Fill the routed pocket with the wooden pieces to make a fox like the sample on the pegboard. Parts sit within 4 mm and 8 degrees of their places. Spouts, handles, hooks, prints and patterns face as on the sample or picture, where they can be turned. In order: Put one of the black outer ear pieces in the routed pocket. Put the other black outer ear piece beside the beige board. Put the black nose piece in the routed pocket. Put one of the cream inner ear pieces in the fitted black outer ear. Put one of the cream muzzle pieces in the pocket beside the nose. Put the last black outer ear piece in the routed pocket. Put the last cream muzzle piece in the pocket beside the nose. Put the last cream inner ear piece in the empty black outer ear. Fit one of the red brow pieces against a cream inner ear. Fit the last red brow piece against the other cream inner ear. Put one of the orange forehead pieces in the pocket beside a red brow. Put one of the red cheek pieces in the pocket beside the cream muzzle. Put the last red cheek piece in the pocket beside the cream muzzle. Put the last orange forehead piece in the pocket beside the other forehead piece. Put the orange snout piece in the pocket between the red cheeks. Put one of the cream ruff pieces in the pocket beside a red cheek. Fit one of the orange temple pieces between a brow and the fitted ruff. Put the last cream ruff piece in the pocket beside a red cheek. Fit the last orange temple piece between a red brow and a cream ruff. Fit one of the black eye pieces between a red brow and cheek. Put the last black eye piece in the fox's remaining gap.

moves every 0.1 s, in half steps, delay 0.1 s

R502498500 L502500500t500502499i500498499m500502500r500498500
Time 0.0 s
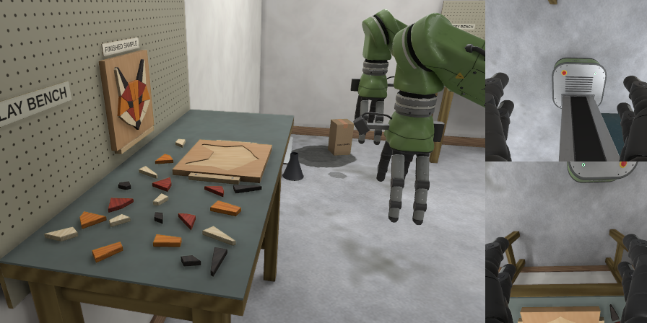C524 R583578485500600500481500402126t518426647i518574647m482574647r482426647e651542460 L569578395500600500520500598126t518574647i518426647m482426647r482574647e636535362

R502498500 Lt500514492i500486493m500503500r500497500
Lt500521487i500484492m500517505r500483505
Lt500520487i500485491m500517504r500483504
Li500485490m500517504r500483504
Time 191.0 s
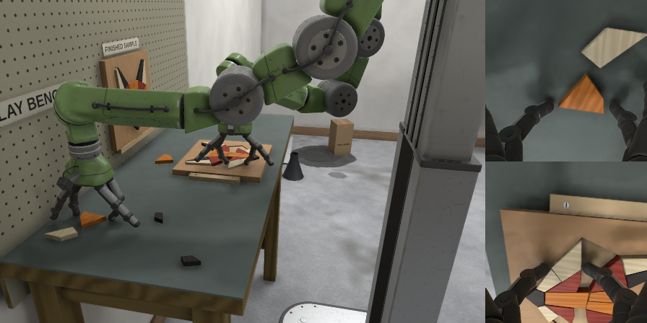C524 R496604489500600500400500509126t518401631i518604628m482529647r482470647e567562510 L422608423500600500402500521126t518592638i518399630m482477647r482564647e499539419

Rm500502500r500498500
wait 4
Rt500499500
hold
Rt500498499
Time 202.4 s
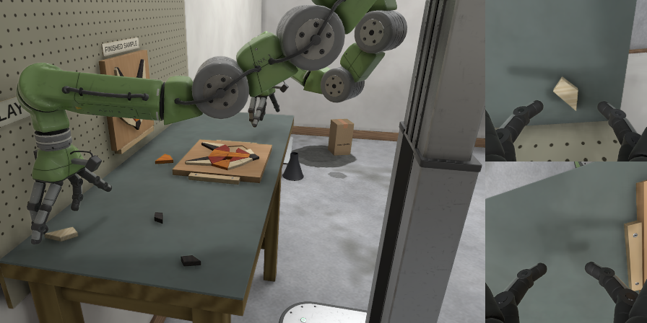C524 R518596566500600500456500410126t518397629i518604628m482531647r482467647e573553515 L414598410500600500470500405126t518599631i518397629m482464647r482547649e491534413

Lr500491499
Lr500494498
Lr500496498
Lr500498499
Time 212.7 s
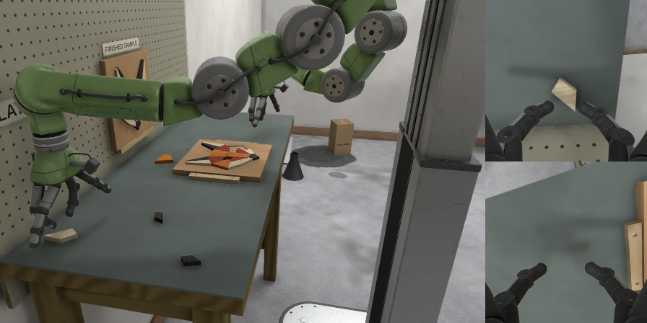C524 R518596566500600500456500410126t518397629i518604628m482531647r482467647e573553515 L414598408500600500470500405126t518599631i518396628m482477647r482523647e491534412

L500498502500500500500
hold
Lm500489500r500511500
hold
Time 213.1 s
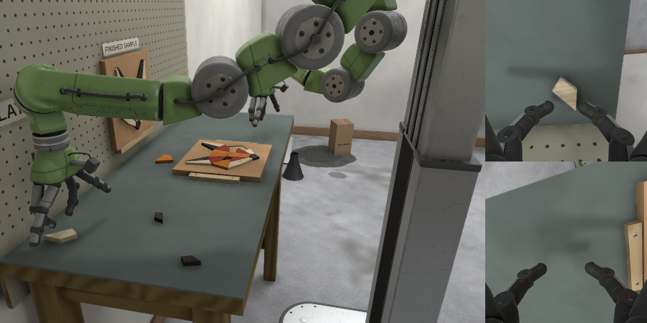C524 R518596566500600500456500410126t518397629i518604628m482531647r482467647e573553515 L414598408500600500470500405126t518599631i518396628m482477647r482523647e491534412

Lm500490500r500510500
hold
hold
hold
hold
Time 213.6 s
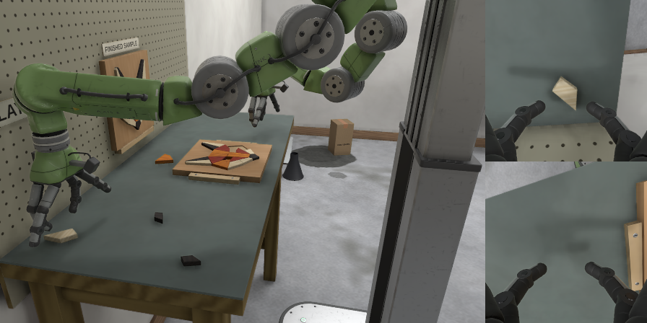C524 R518596566500600500456500410126t518397629i518604628m482531647r482467647e573553515 L414598408500600500470500405126t518599631i518396628m482466647r482534647e491534413

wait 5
L504498501
hold
hold
hold
L502514502t500497503i500499498
L503530503
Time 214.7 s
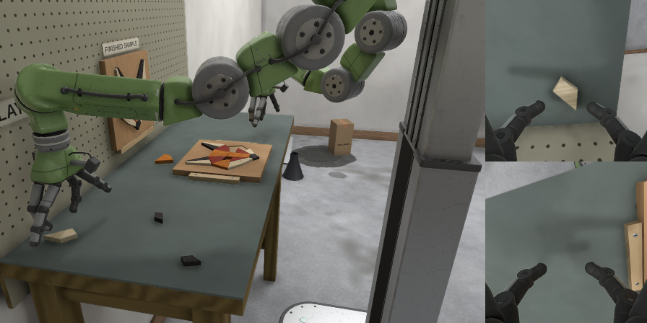C524 R518596566500600500456500410126t518397629i518604628m482531647r482467647e573553515 L414598408500600500470500405126t518599631i518396628m482466647r482534647e491534413

L503540503i500500499
L502538502t500501500i500500501
L502530500i500502502
L502518500t500502498i500501501
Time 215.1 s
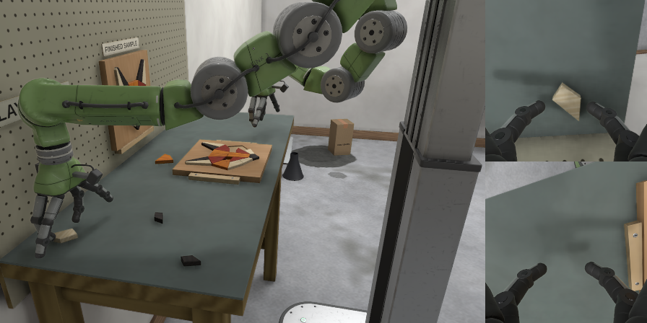C524 R518596566500600500456500410126t518397629i518604628m482531647r482467647e573553515 L414606409500600500470500405126t518596634i518397628m482466647r482534647e491534413

Lt500503497i500499500
hold
Lt500501500i500499499
Lt500499501
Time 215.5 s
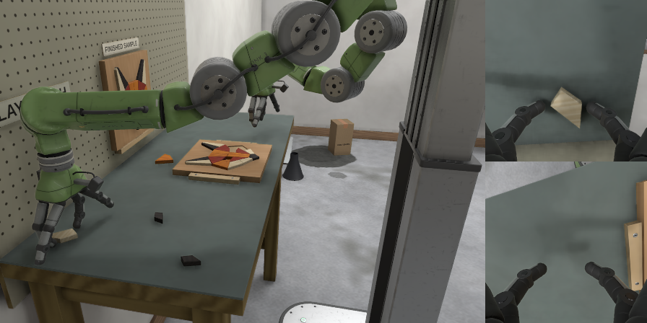C524 R518596566500600500456500410126t518397629i518604628m482531647r482467647e573553515 L414608409500600500470500405126t518600631i518396628m482466647r482534647e490534413

Lt500499501
L504498499t500502498
Lt500501499
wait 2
Lm500505500r500495500
hold
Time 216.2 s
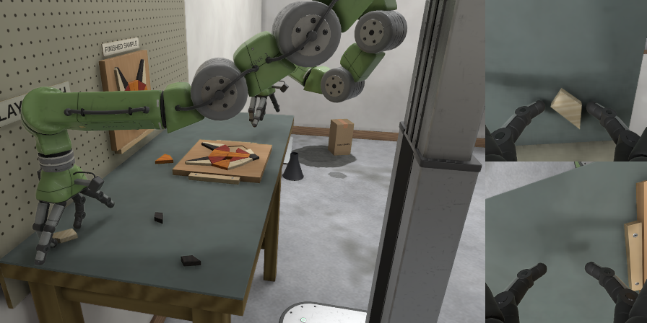C524 R518596566500600500456500410126t518397629i518604628m482531647r482467647e573553515 L414608409500600500470500405126t518600631i518397628m482466647r482534647e491535413

Lr500495500
Lm500505500r500495500
Lm500505500r500495500
Lr500495500
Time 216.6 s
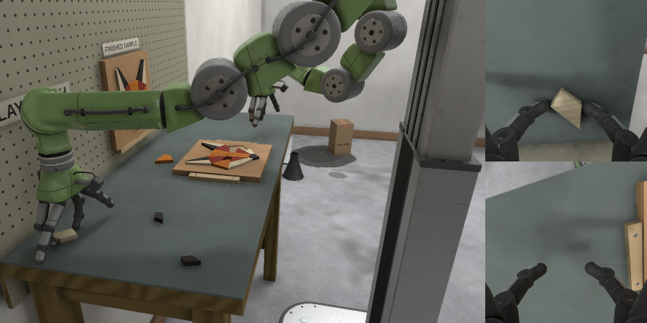C524 R518596566500600500456500410126t518397629i518604628m482531647r482467647e573553515 L414608409500600500470500405126t518600631i518397628m482471647r482529647e491535413

Lm500505500r500495500
Lr500495499
Lm500505499r500494499
Lt500499501m500506499r500493499
Lm500507498r500493498
hold
L504498499
L504488499
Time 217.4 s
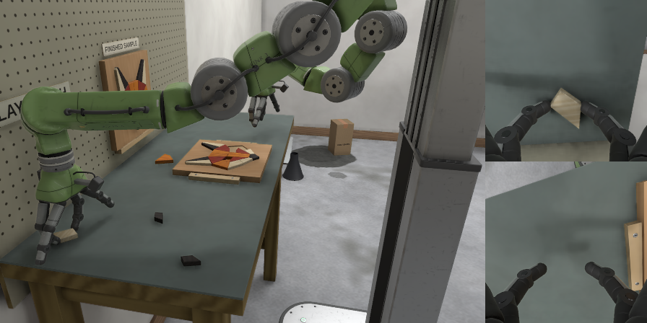C524 R518596566500600500456500410126t518397629i518604628m482531647r482467647e573553515 L414608409500600500470500405126t518599632i518397628m482474647r482526647e491535413

L502476500
L502462500
L504454501
L502454500
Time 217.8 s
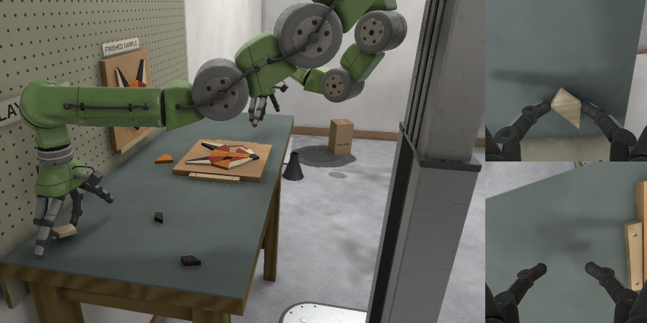C524 R518596566500600500456500410126t518397629i518604628m482531647r482467647e573553515 L414604409500600500470500405126t518599632i518397628m482474647r482526647e491535413

L500462500
L502478500
hold
hold
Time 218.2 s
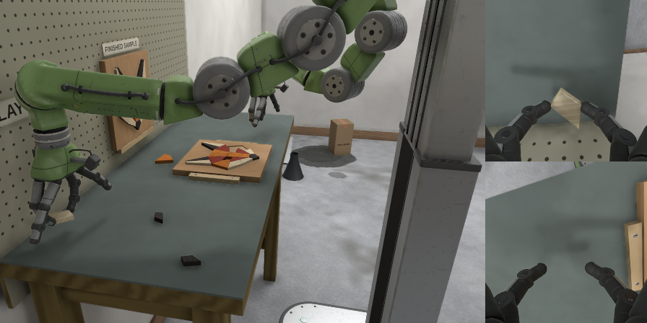C524 R518596566500600500456500410126t518397629i518604628m482531647r482467647e573553515 L414597409500600500470500405126t518599632i518397628m482474647r482526647e491534413

hold
L514498515500506500500
L528498533500514500500
L548498557500522500500
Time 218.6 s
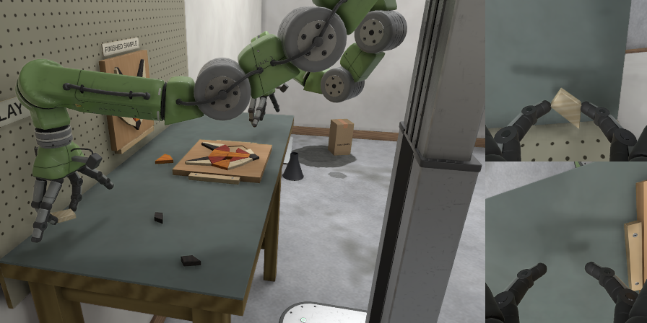C524 R518596566500600500456500410126t518397629i518604628m482531647r482467647e573553515 L416597410500600500467500406126t518599632i518397628m482474647r482526647e492535413

L562498576500530500500
L574500594500538500500
L581500603500542500500
L585500606500544498500
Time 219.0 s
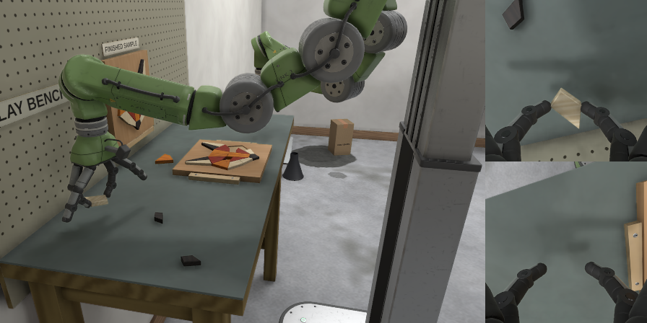C524 R518596566500600500456500410126t518397629i518604628m482531647r482467647e573553515 L428597427499600500447500415126t518599632i518397628m482474647r482526647e503543419

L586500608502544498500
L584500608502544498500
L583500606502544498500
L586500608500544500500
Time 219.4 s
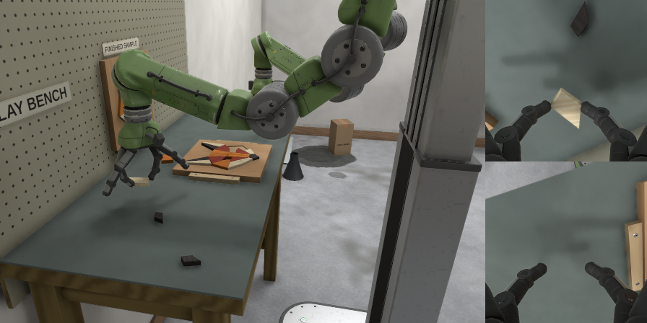C524 R518596566500600500456500410126t518397629i518604628m482531647r482467647e572553515 L445597449500600500423500436126t518599632i518397628m482474647r482526647e517548426

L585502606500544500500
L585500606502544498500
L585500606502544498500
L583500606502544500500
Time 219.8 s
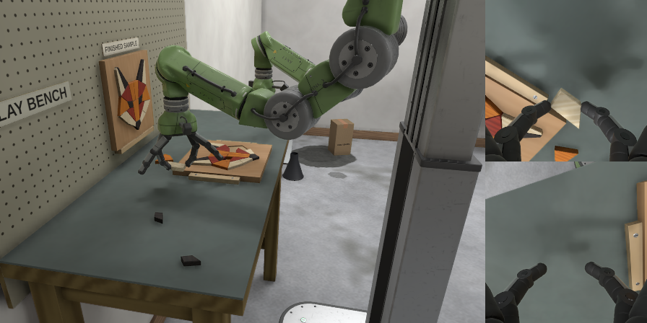C524 R518596567500600500456500410126t518397629i518604628m482531647r482467647e572553515 L462597471500600499407499463126t518599632i518397628m482474647r482526647e526551431

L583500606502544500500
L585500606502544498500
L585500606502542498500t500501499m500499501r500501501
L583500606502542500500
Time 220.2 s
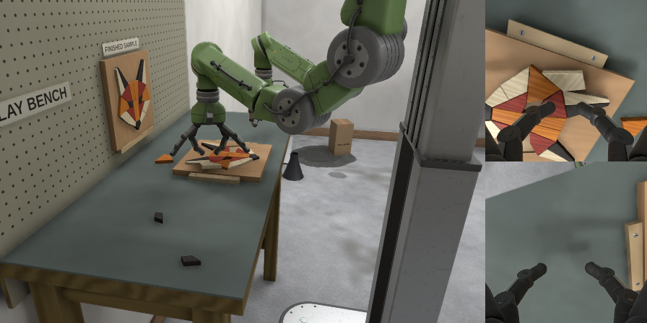C524 R518596567500600500456500410126t518397629i518604628m482531647r482467647e572553515 L480597493500600499400500494126t518599632i518397628m482480645r482520645e532551438

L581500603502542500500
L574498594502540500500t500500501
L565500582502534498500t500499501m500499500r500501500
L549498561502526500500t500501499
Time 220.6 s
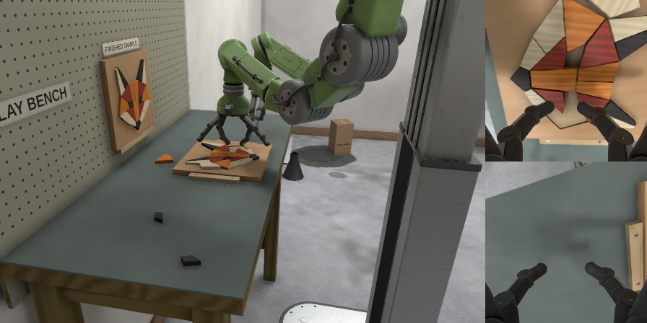C524 R518596567500600500456500410126t518397629i518604628m482531647r482467647e572553515 L495597513499600499402500522126t518600631i518397628m482478647r482522647e534549447

L533498538502516500500t500504496
L516498517502508500500t500503497
Lt500501500
hold
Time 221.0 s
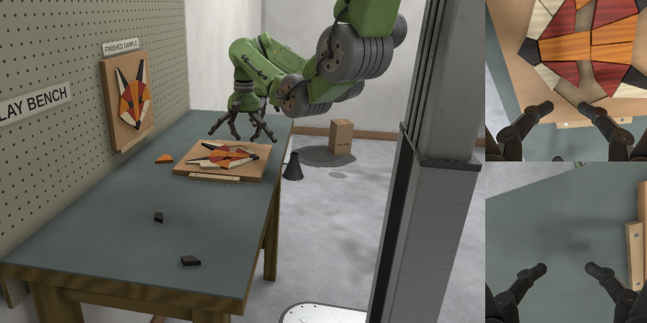C524 R518596567500600500456500410126t518397629i518604628m482531647r482467647e572553515 L501597521500600499405500532126t518602629i518397628m482477647r482523647e535547453

hold
Lt500502498
hold
hold
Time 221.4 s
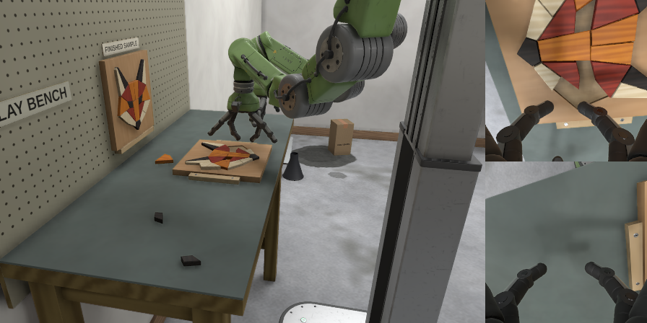C524 R518596567500600500456500410126t518397629i518604628m482531647r482467647e572553515 L501597521500600500405500532126t518603629i518397628m482477647r482523647e535547453

L501500496
hold
hold
hold
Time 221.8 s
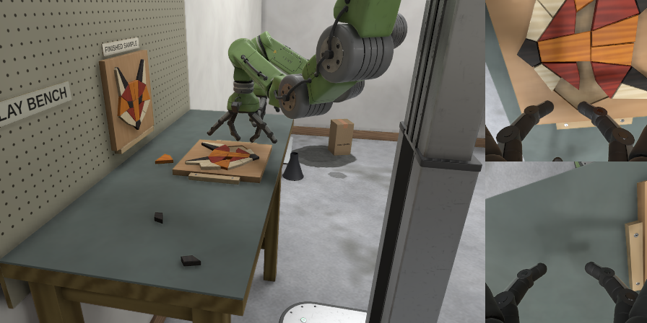C524 R518596567500600500456500410126t518397629i518604628m482531647r482467647e572553515 L501597520500600500405500532126t518604628i518397628m482477647r482523647e535547452

L494498491500516500500t500498502
L486496483500534500500
L473496469500558500500
L462494459500578500500t500499500
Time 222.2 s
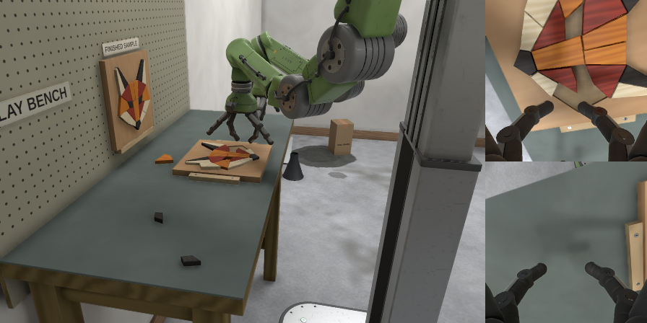C524 R518596567500600500456500410126t518397629i518604628m482531647r482467647e572553515 L499597518500600500412500547126t518603629i518397628m482477647r482523647e535547452

L454494449500594500500
L449494446500604500500
L448494444500610500500t500499500
L448494444500612500500
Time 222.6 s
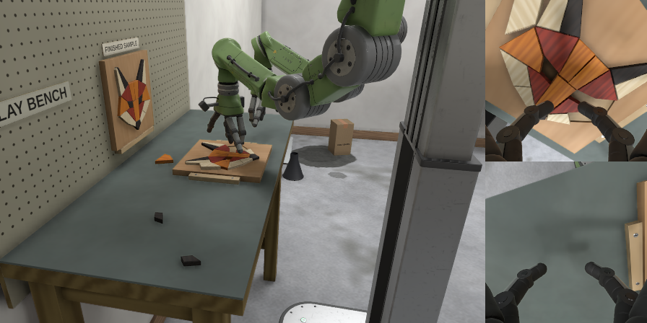C524 R518596567500600500456500410126t518397629i518604628m482531647r482467647e572553515 L489596508500600500461500592126t518602629i518397628m482477647r482523647e533546447

L448494442500612502500
L448494444500612502500t500498501
L454494449500602500500
L459494456500588500500t500498501
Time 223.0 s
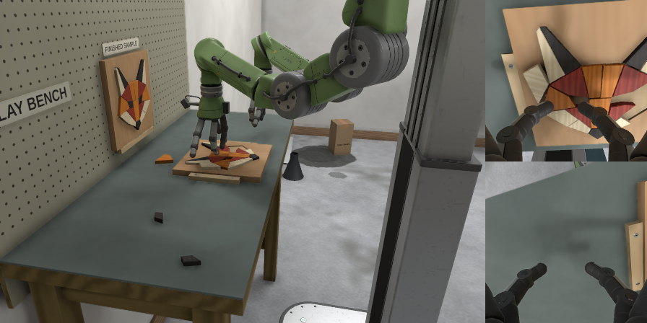C524 R518596567500600500456500410126t518397629i518604628m482531647r482467647e572553515 L478595497500600500537500593126t518600630i518397628m482477647r482523647e531544442

L470496466500564502500
L481498478500542502500
L491500488498522500500
hold
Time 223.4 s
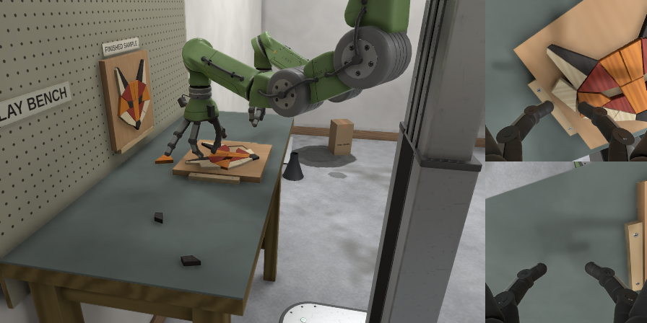C524 R518596567500600500456500410126t518397629i518604628m482531647r482467647e572553515 L472595491500600500571499570126t518598631i518397628m482477647r482523647e529542439

hold
hold
Lm500492500r500508500
hold
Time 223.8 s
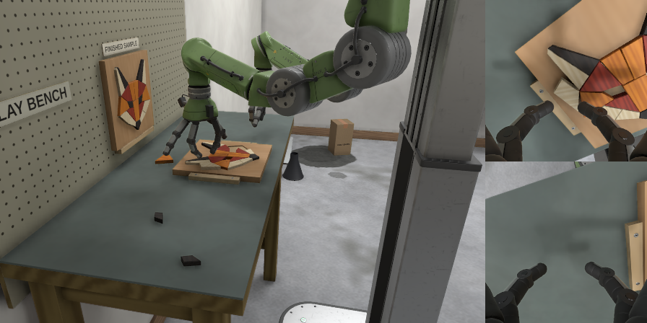C524 R518596567500600500456500410126t518397629i518604628m482531647r482467647e572553515 L472595491500600500573500569126t518598631i518397628m482477647r482523647e528541439

hold
hold
hold
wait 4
L503512497t500497503
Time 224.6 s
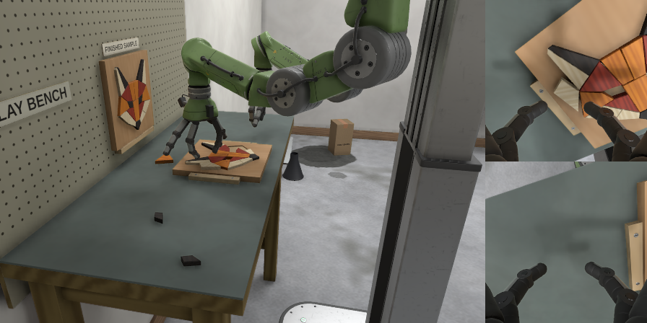C524 R518596567500600500456500410126t518397629i518604628m482531647r482467647e572553515 L472595491500600500572500569126t518598631i518397628m482469647r482531647e528541439

L505524497500498500500
L503530497
L502526498
L502518498t500499501
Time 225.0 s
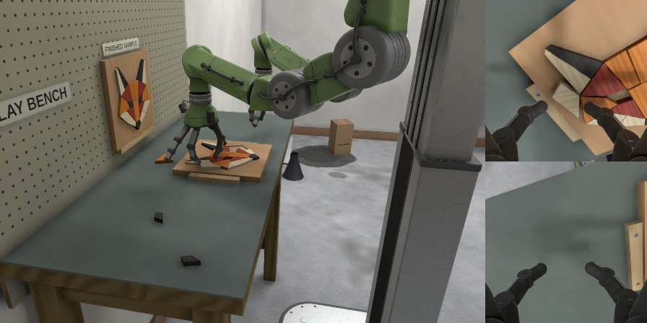C524 R518596567500600500456500410126t518397629i518604628m482531647r482467647e572553515 L473600491500600499572500570126t518596634i518397628m482469647r482531647e529543439

L502510498
L499504496
L496500493
L494498491t500501500
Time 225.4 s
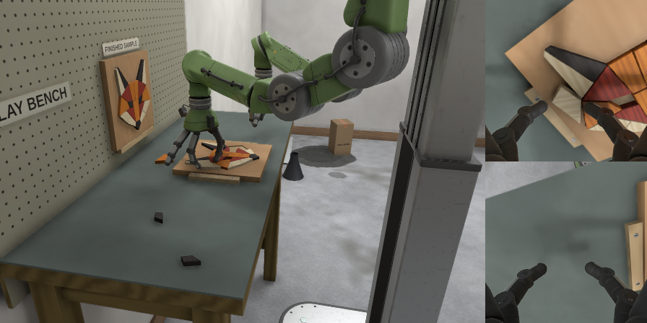C524 R518596567500600500456500410126t518397629i518604628m482531647r482467647e572553515 L472602491500600500572500570126t518595634i518397628m482469647r482531647e529544439

L492498490
L489500488t500501499
L491500486t500503498
L491502488
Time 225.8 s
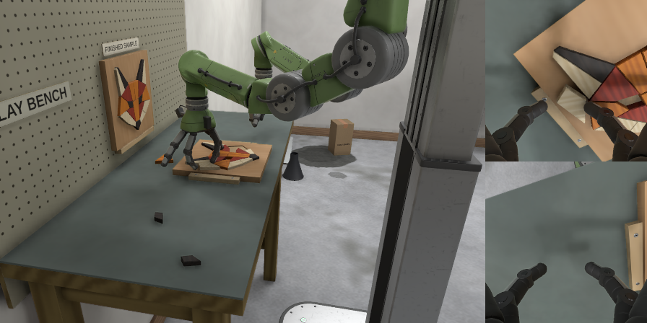C524 R518596567500600500456500410126t518397629i518604628m482531647r482467647e572553515 L470602489500600500572500570126t518596634i518397628m482469647r482531647e528544438

L493502489t500501499
L494502491t500502498r500501500
L496504493
Lt500501500
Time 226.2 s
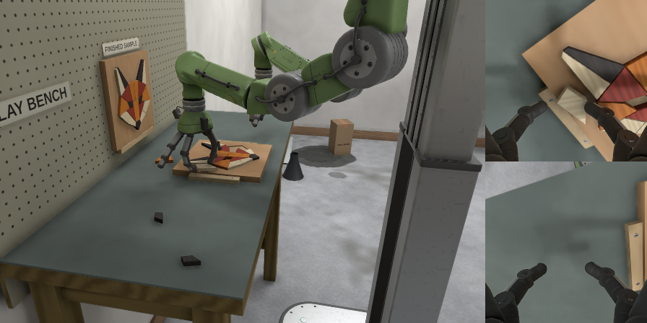C524 R518596567500600500456500410126t518397629i518604628m482531647r482467647e572553515 L469602487500600500572500570126t518599632i518397628m482469647r482532646e528544438

Lt500499501
Lt500500501
Lt500503498
Lt500503497r500499500
L502502502t500504496
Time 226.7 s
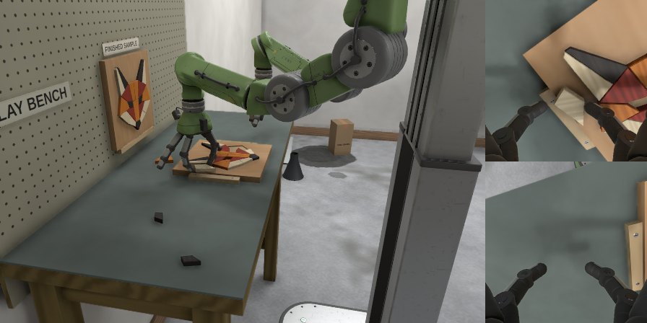C524 R518596567500600500456500410126t518397629i518604628m482531647r482467647e572553515 L468603487500600500572500570126t518601631i518397628m482469647r482532647e527544438

L505506503
Lt500501499
L502500502
hold
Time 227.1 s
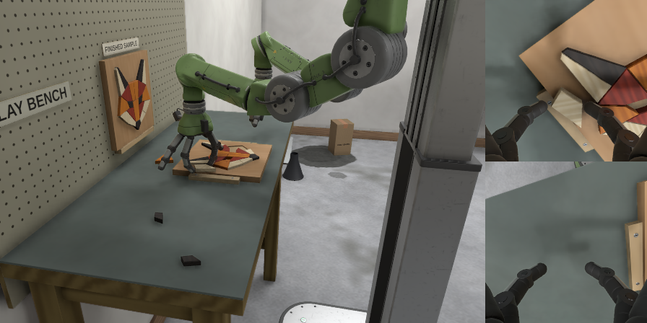C524 R518596567500600500456500410126t518397629i518604628m482531647r482467647e572553515 L469604488500600499572500570126t518604628i518397628m482469647r482531647e528544438

hold
Lm500504500r500495500
hold
Lm500504500
Lm500504500r500497500
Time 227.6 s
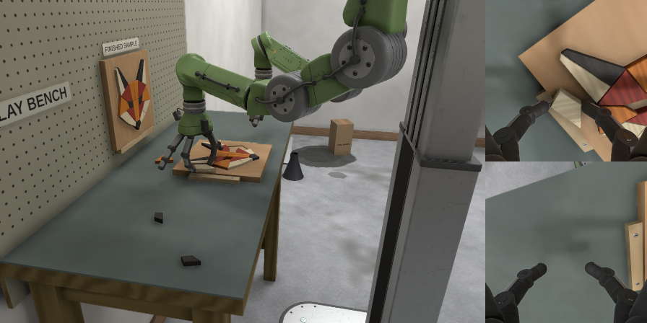C524 R518596567500600500456500410126t518397629i518604628m482531647r482467647e572553515 L469604488500600500572500570126t518603628i518397628m482472647r482527647e527544438

Lm500504500r500497500
Lm500504500r500495500
Lm500504500
Lm500505499r500494499
Lm500506499
Lr500493498
Lm500507498
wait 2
L502494498
L502486498
L502480500502496502500
